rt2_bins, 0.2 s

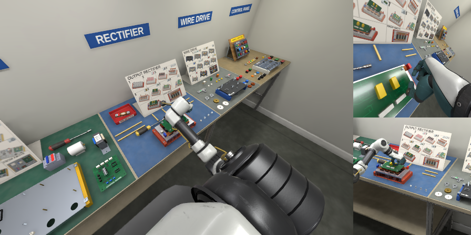R 457 -445 105, 4 -7 -100, 57 -82 8, 7, tips 17 31 106, 18 63 108, 7 43 74, -10 41 65, -22 39 60. Base. Head -40 48. Camera 52 -56 699, 51 -43 -74, -64 -77 0

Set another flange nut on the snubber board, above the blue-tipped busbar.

0 114 89 127 128 128 144 236 128 128 128 128 128 128 128 128 128 128 128 129 128 128 128 128 128 128 128 128
